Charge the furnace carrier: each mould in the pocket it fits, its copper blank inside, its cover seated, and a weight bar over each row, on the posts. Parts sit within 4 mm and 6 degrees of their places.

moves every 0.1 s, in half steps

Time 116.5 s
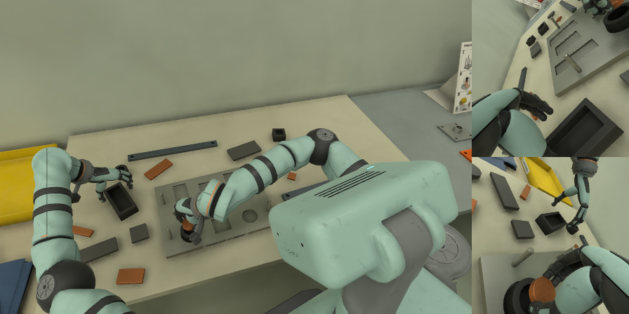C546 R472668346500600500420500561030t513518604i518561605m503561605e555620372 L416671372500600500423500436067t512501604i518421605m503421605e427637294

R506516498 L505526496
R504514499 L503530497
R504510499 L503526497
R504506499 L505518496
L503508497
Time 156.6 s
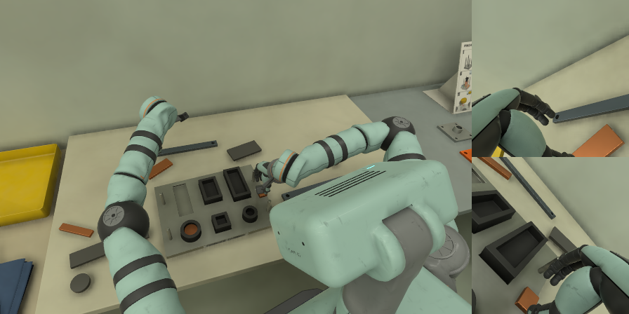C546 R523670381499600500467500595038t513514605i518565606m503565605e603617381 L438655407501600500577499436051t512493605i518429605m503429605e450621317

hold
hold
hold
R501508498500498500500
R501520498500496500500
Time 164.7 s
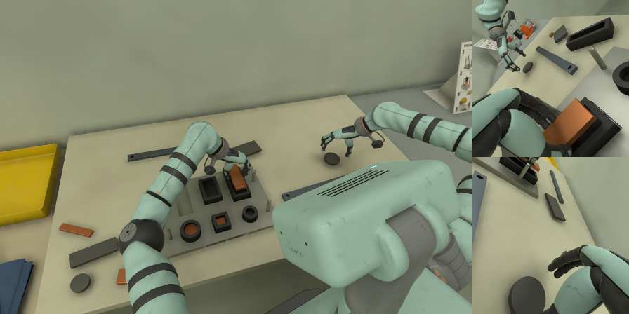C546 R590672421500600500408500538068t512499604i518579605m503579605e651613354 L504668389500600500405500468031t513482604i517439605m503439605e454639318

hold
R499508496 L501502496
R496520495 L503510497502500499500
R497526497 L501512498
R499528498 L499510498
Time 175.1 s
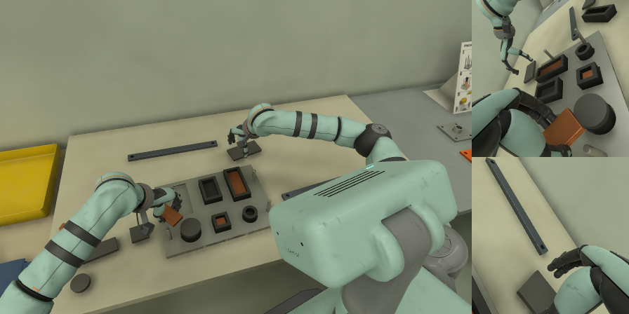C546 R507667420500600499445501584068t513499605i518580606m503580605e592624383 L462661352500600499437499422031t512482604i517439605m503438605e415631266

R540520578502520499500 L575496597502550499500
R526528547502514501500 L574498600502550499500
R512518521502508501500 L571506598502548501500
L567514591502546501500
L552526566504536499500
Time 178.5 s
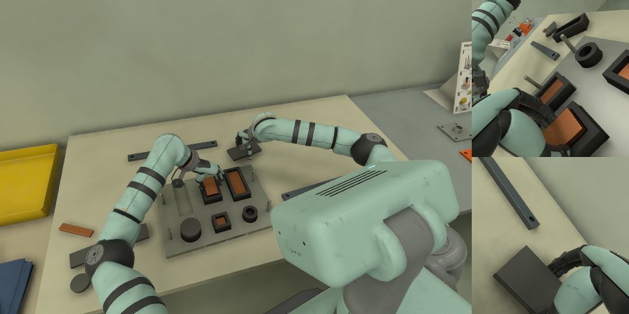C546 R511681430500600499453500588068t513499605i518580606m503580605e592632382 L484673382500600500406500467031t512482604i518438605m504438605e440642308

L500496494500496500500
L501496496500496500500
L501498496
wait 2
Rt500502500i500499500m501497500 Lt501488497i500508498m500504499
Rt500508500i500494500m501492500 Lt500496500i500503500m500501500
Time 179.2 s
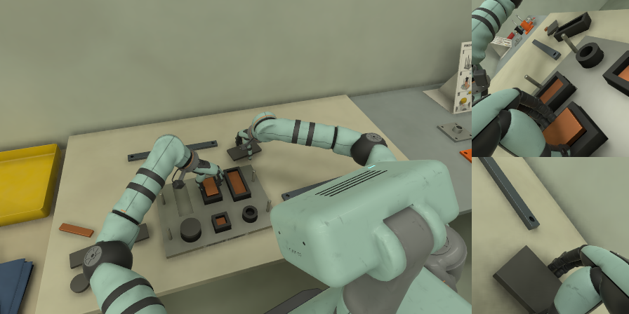C546 R511681430500600499453500588068t513499605i518580606m503579605e592632382 L484673381500600500406500465031t512482604i518438605m504438605e439642307

Rt500511500i500490500m500488500 Lt500501500i500499500m500499500
Rt500511500i500490500m500489500 L499494498500498500500t500501500i500498500m500499500
Rt500503500i500492500m500498500 L496474495500492500500t500502500i500498500m500498500
Rt500504500i500501500 L491452490500482500500t500504500i500496500m500496500
Rt500511500i500498500m500497499 L470450473500462500500t500510500i500492500m500491500
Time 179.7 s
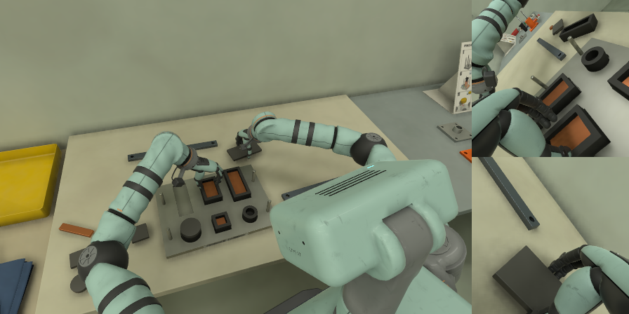C546 R511681430500600499453500588053t513505605i518571606m504571606e592632382 L482668381500600500409500458036t512484604i518436605m504435605e437639306

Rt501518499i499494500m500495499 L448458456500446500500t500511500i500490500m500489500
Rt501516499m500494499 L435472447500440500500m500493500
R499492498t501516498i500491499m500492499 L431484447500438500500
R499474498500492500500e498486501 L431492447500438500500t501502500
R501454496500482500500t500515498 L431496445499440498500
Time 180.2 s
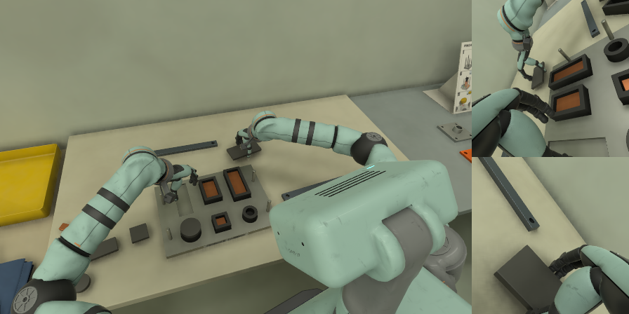C546 R511679430500600499451501587051t513508605i518571606m503571605e593631382 L465662367499600501446500416057t512495605i518426605m504426605e421632284

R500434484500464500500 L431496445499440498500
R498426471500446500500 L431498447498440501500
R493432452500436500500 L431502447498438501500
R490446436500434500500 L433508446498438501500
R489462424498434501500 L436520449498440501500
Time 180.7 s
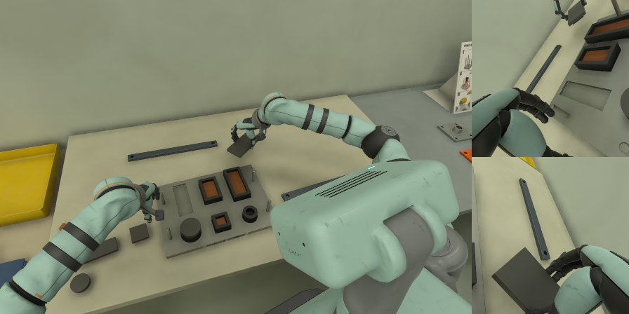C546 R509663420501600500415500553051t513508605i518571605m503571605e598626382 L445663353500600500503500400057t513496605i518426605m504426605e415625262

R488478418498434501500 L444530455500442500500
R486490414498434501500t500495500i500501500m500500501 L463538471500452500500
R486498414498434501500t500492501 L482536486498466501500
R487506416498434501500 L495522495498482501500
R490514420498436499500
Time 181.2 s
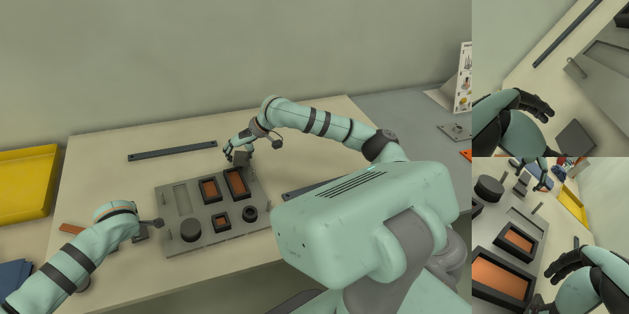C546 R505661397500600501400500494039t513514604i518566605m503566606e598630382 L436672346500600500540500408057t513496605i518426605m504426605e414625256

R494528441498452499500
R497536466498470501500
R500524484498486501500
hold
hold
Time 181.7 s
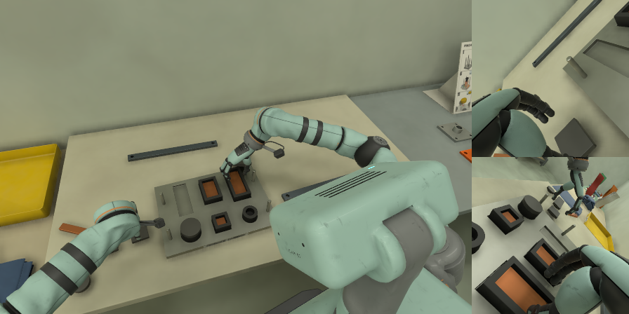C546 R504667389500600500405500469040t513513604i518566605m503566606e595635382 L436672346500600500540500408057t513496605i518426605m504426605e414625256

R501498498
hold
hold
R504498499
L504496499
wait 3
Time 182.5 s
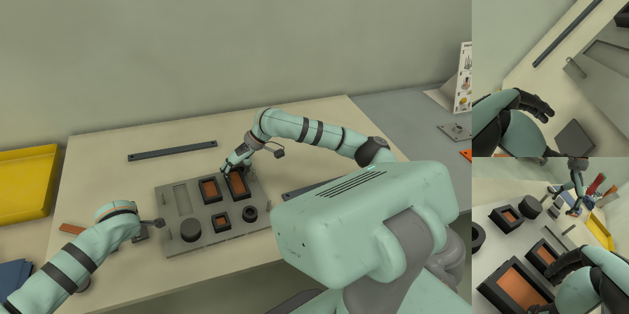C546 R504667389500600500405500469040t513513604i518566605m503566606e595635382 L436672346500600500540500408057t513496605i518426605m504426605e414625256

R503470503t500494500i500505500m500505499
R504448515498502499500t500489500i500510500m500511499
R508460558486518494500t500487500i500512500m500513499
R514482602474536489500m500509500
R517504620466544489500
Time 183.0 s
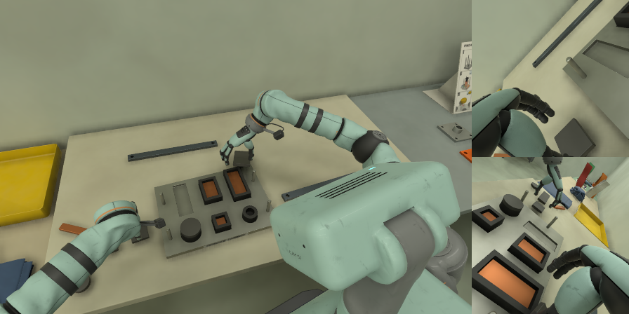C546 R506660401504599488402502482064t513501604i518578605m503578605e591630382 L437672346500600500540500408057t513496605i518426605m504426605e414625256

R516520616464546491500
R513532584471538494500 L502498499
R510536545481528497500
R507522519492516500500
hold
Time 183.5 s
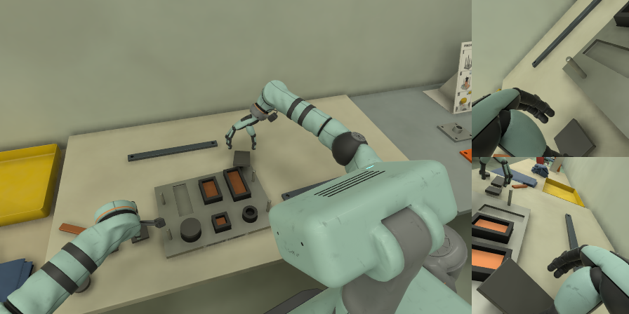C546 R508667420501593463401505511067t513500604i518579605m503579605e579631381 L436672346500600500540500408057t513496605i518426605m504426605e414625256

R503500497
hold
R503500497
R504508491499496504500
R506520484497494511500
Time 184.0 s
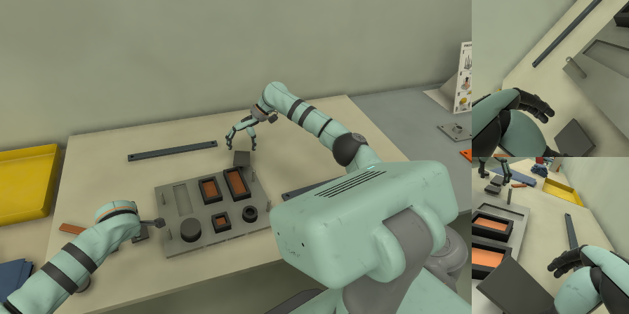C546 R508669420500593463401504510067t513500604i518579605m503579605e580632381 L436672346500600500540500408057t513496605i518426605m504426605e414625256

R506526484497496511500
R506526484498498509500
R501524483
R502522485
R502512491
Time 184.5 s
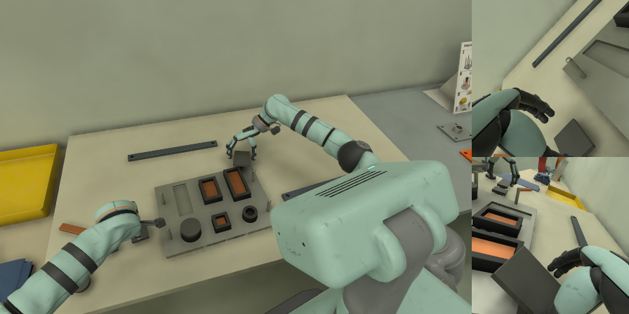C546 R509676416495592462400498508067t513500604i518579605m503579605e585639381 L437672346500600500540500408057t513496605i518426605m504426605e414625256

hold
hold
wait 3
R503496495
hold
R503496497
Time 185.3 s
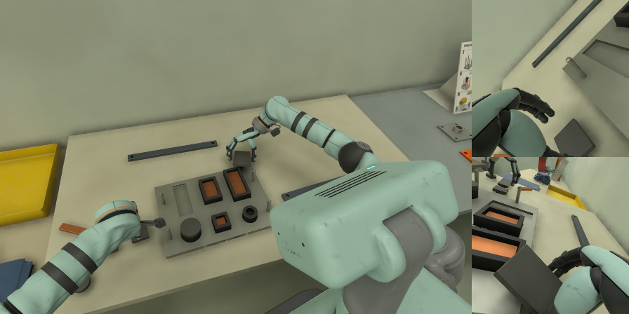C546 R509677416495592462400498508067t513500604i518579605m503579605e586639381 L437672346500600500540500408057t513496605i518426605m504426605e414625256

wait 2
Rt500504500i500496500m500497500
Rt500510500i500491500m500491500
Rt500513500i500488500m500488500
Rt500504500i500498500m500499500
Rt500508500i500495500m500499500
Rt501516499i499491500m500497500
Rt501520498i499487499m500494499
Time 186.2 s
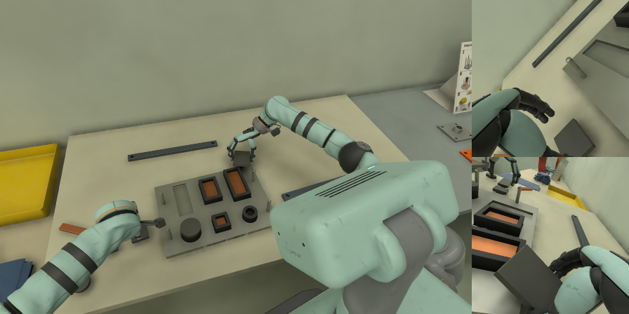C546 R509677416495592462400498508052t513508604i518572605m503572605e586639381 L437672346500600500540500408057t513496605i518426605m504426605e414625256

R501492498
R501468498t501520497i500485499m500493499
R500442492502496499500e495466504
R496424462515484500500
R490422428529472500500
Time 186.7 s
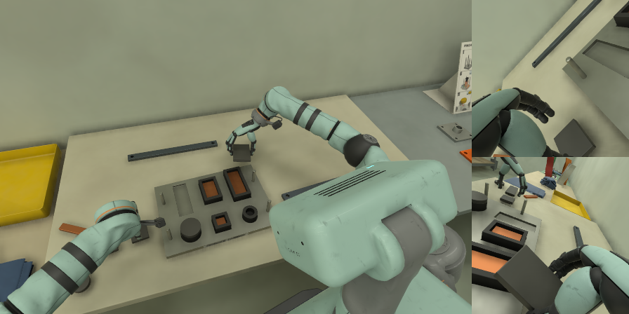C546 R508665411498595469400498499051t512508604i518571606m503572605e588634382 L436672346500600500540500408057t513496605i518426605m504426605e414625256

R485452394540460501500
R483488378544454502500
R488520406535464505500
R493538446522476504500
R497528476509488504500
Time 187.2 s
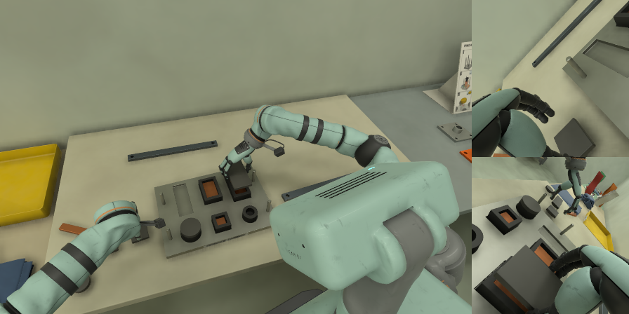C546 R504667389501600500405501469051t513508604i518571606m503572605e595634382 L436672346500600500540500408057t513496605i518426605m504426605e414625257

R502508491
R503498497
hold
hold
hold
hold
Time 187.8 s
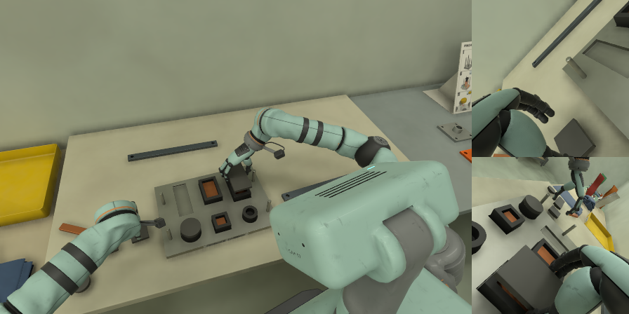C546 R504668389500600500405500468051t513508604i518571606m503572605e596635382 L436672346500600500540500408057t513496605i518426605m504426605e414625257

R502498499
hold
hold
hold
R501506498 L501508498
R501516498498502501500t503520497 L499522498
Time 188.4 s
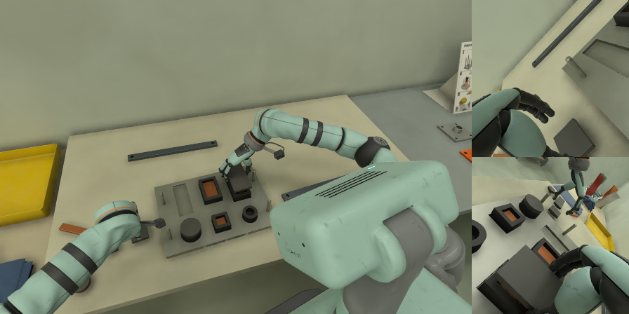C546 R504669389500600500405500468051t513508604i518571606m503572605e596636382 L436673346500600500540500408057t513496605i518426605m504426605e414626256

R501518498 L500528500
R501516498 L502530499
R503512497 L501526498
R503506497 L501520498502500499500
L503510497
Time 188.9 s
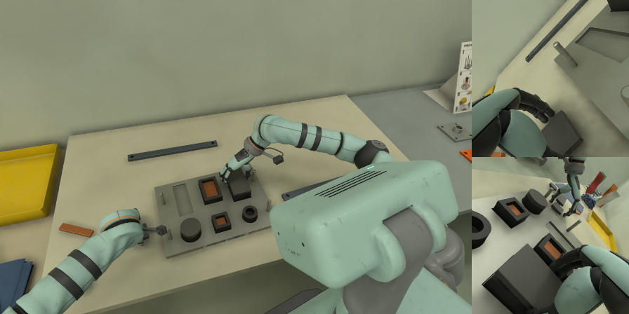C546 R504673389500600499405499469051t514508604i518571606m503572605e596638382 L436681346500600500540500408057t513496605i518426605m504426605e414630256

R502500499
hold
hold
R502496499t501520497
R502492499
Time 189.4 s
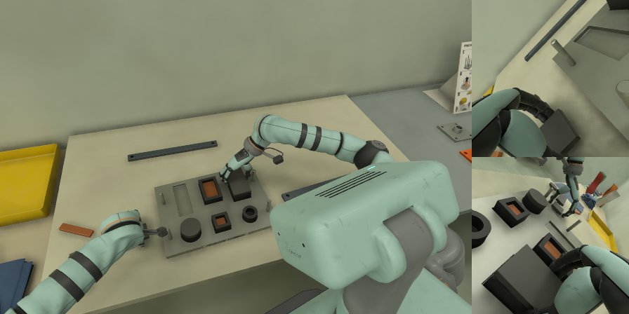C546 R504673389500600499405500469051t514508604i518571606m503572605e596638382 L436682346501600500540500408057t513496605i518426605m504426605e414630256

R500490500
R500494500
R502500499
R502502499
R502502499
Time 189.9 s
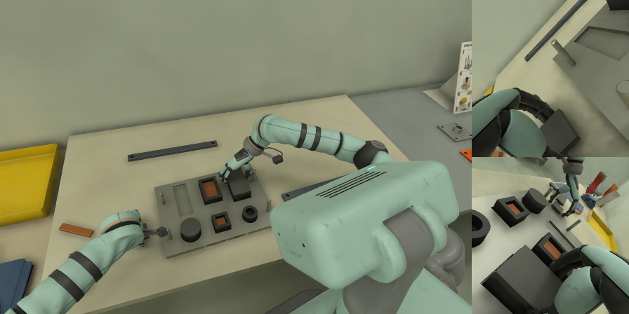C546 R504673389500600499405500469051t514508604i518571606m503572605e596638382 L436681346500600500540500408057t513496605i518426605m504426605e414630256

R503498497
hold
hold
R502498499t500515499i499489499m500495500 Lt500497500i500502500m500503500
Rt500505500i500496500m500498500 Lt500492500i500508500m500508500
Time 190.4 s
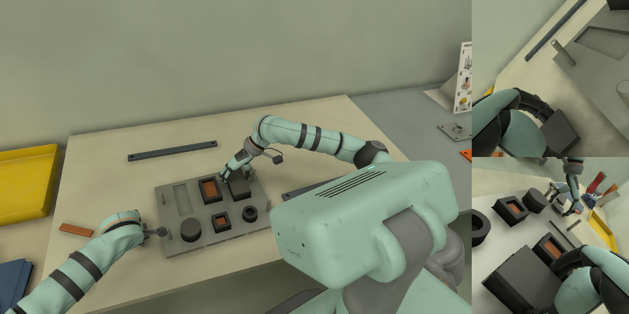C546 R504674389500600499405500469051t513508604i518571606m503572605e596639382 L436681346501600500540500408055t513494605i518427605m504427605e414630256

Rt500499500i500501500m500501500 Lt500488500i500511500m500512500
R501494498t500499500 Lt500497500i500505500m500505500
R501470498t500499500i500502500m500502500 Lt500495500i500502500
R504442499t500498500i500502500m500503500 Lt500489498i500505499m500502499
R509418504502506499500t500494500i500506500m500506500 Lt501482497i499509499m500504499
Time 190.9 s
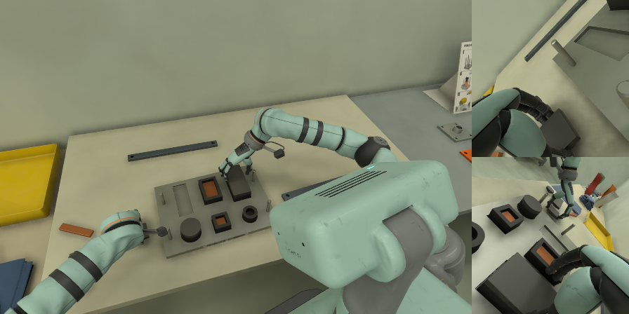C546 R504665389500600500405500470057t513505604i518574606m503575605e596635382 L436681346500600500540500408042t513488604i518433605m504433605e414630256

R513408511502512499500t500495500i500504500m500504500 L502492499t501484498
R525438522500512500500m500502500 L502470499t501483497i500512498m500508498
R533478530500510500500 L508444500i500512498
R524496520500506500500 L537420504500502500500
R510498507 L567408508500504500500m500507499
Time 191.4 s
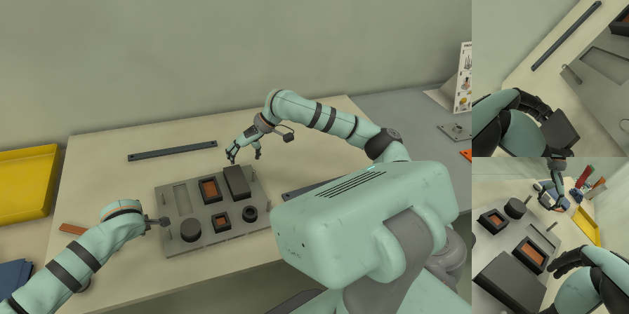C546 R510655395500600500402500478064t513501604i518577606m503578605e600628382 L442668347501600501539500408041t513487604i518434605m504434605e414625258

L599430512498506501500
L622460514498506501500
Rt500501500 L631482517500504500500
L634494519500504500500
L633504517500506500500
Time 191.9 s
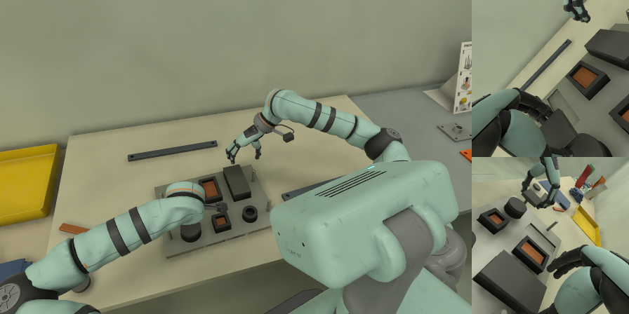C546 R510655395500600500402500478064t513501604i518577606m503578605e600628382 L475661352500600500535500406041t513487604i518434605m504434605e421622283

L626512513499506498500
L594526509499504498500
L557534505
L527522501502502499500
hold
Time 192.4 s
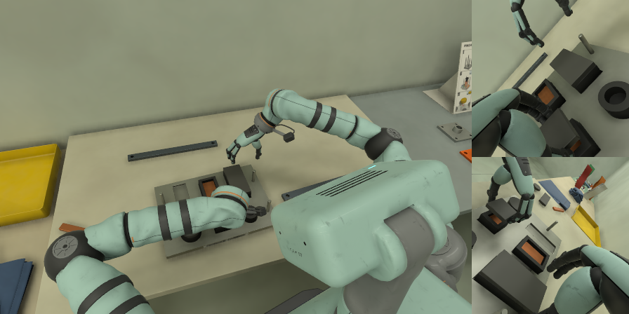C546 R510655395500600500402500478064t513501604i518577606m503578605e600628382 L494668354500600500532500405041t513487604i518434605m504434605e432623302

L499498496
hold
hold
hold
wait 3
L499506496
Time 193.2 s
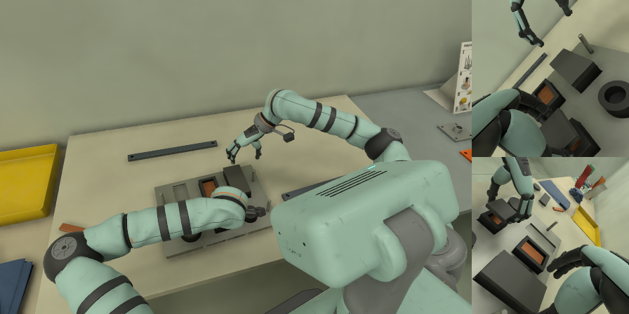C546 R510655395500600500402500478064t513501604i518577606m503578605e600628382 L493668354500600500532500405041t513487604i518434605m504434605e432623302

L499516496
L501518496
L501516498501500502500
L501512498
L501508498
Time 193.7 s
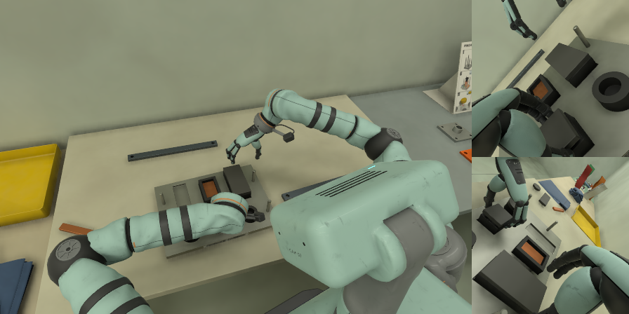C546 R510655395500600500402500478064t513501604i518577606m503578605e600628382 L493673354499600500532500405041t513487604i518434605m504434605e432627302

hold
hold
hold
R533496499500508500500t500505500i500496500m500495500 Lt500491499i500506499m500504499
R566496500500516500500 Lt500501500i500501500m500501500
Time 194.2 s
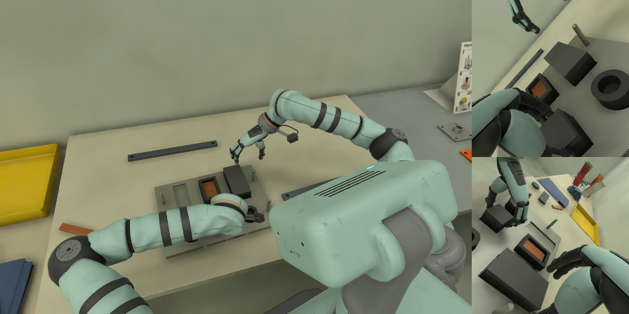C546 R515655395500600500402500482060t513503604i518575606m503576605e603627382 L493674354499600500532500405042t513488604i518434605m504434605e432627302

R598496502500524500500t499505500i500496500m500495500e598484479 Li500499500m500499500
R619496504500530500500t499502500i499500500m500499500e615478466 L501492498t500501500i500498500m500498500
R628496504500532500500t500508500i500496500m500497500e621472450 L501460498t500501500i500497500m500497500
R628498504499532498500t500501500i500500499m500499500 L499426498499500498500t500502500i500497500m500497500
R628500504499532498500t500508500i500495500m500497500 L499414498t500505500i500496500m500496500
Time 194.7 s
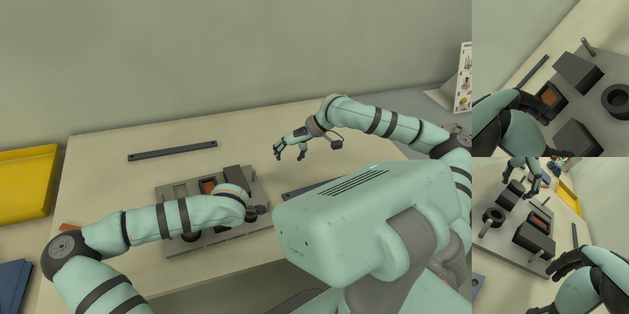C546 R547655397500600501401500511049t513510605i518572605m503572605e635620370 L493663354500600500532500405048t513491605i518430605m504430605e432621301

R626508504498532499500t500497500i500500499m501500500 L499424496t500504500
R618526505498532499500i500500501 L499452498
R602548502499532498500i500501500m500501500 L499482498
R566558500499526498500t500498500
R531554498499518498500
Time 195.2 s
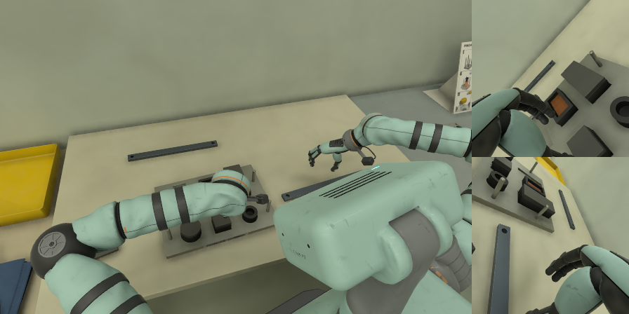C546 R573667398500600500408500538051t513507605i518571605m503572605e653607350 L493655353500600500532500405053t513494605i518428605m504428605e432614300

R510532499
hold
hold
hold
hold
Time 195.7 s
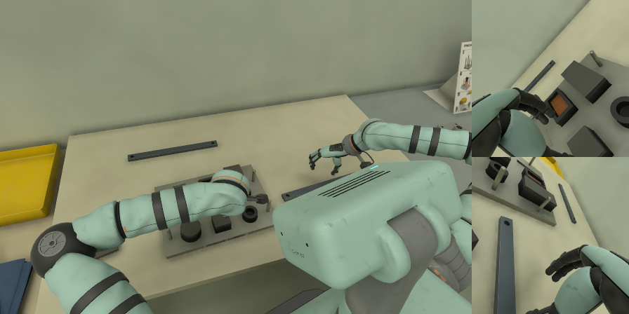C546 R574670398500600500408500540051t513507605i518571605m503572605e653608349 L493655354500600500532500405053t513494605i518428605m504428605e432613300

R499496496
R497496497
hold
hold
hold
B499503498
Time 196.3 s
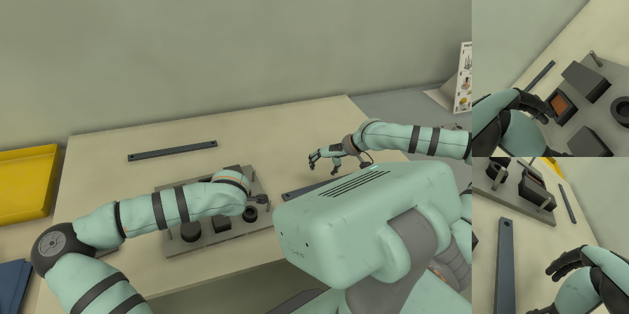C546 R573670398500600500408500540051t513507605i518571605m503572605e653608349 L493655354500600500532500405053t513494605i518428605m504428605e432613300

B497512493
B494526486
B491538479
B489548473
B488554469
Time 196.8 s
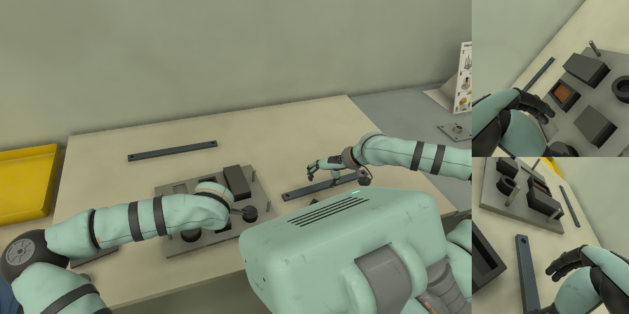C546 R569669383500600500412500547051t513507605i518571605m503572605e646608332 L485655345500600500525500403053t513494605i518428605m504428605e422614296

B488557468
B488557468
B488554470
B489546474
B492536479
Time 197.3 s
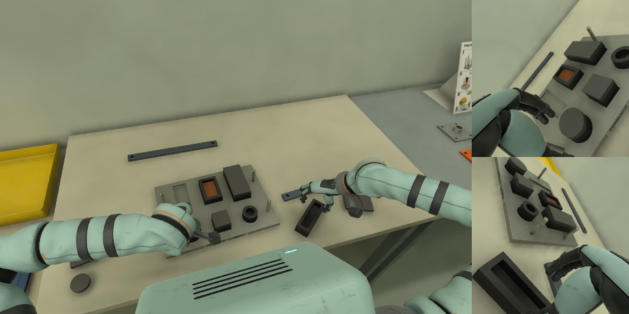C546 R559669362501600500417501556051t513507605i518571605m503572605e630608302 L472655334501600500514500401053t513494605i518428605m504428605e404614293

R504498499 B495524487
B497510494
hold
hold
hold
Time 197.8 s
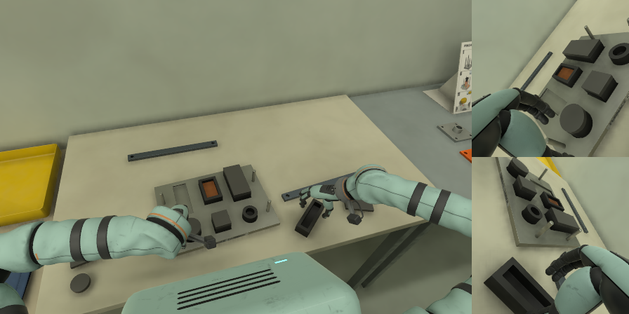C546 R559670360500600500418500558051t513507605i518571605m503572605e627608296 L472655333500600500512500401053t513494605i518428605m504428605e401614293

hold
hold
hold
hold
hold
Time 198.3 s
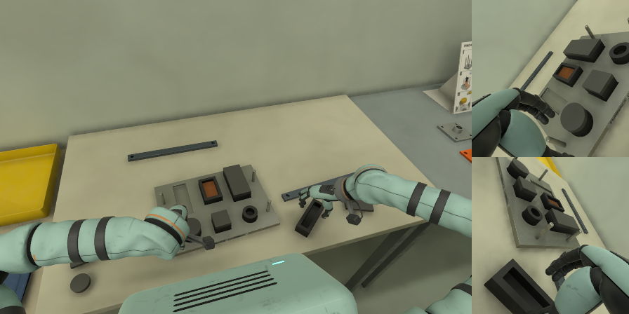C546 R558670360500600500418500558051t513507605i518571605m503572605e627608296 L471655333500600500512500401053t513494605i518428605m504428605e400613293

hold
hold
hold
hold
hold
R499510498
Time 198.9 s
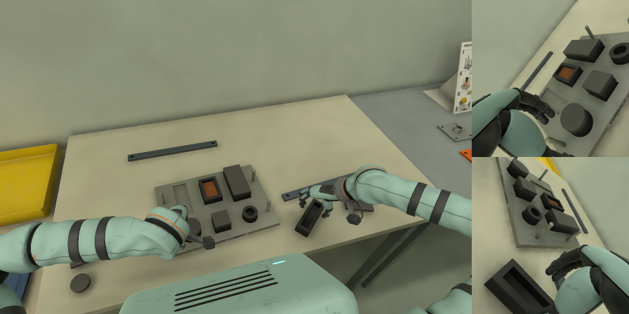C546 R558670360500600500418500558051t513507605i518571605m503572605e627608296 L471655333500600500512500401053t513494605i518428605m504428605e401613293

R499522498501502502500
R499528498
R499528498
R498526499
R498520499
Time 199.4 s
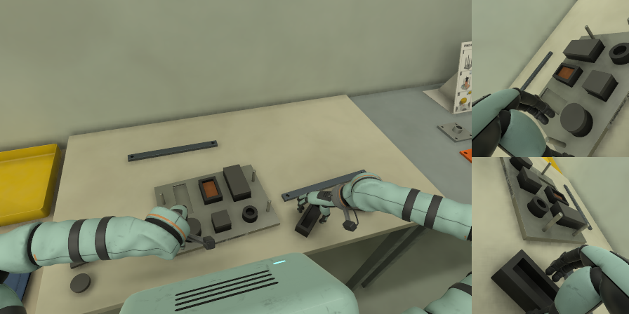C546 R558678360499600500419500558051t513507605i518571605m503572605e627611298 L471655333500600500512500401053t513494605i518428605m504428605e401613293

R499510496
hold
hold
R499496498
Rt500503500i500497500m500497500 L493498498t500497500i500503500m500503500
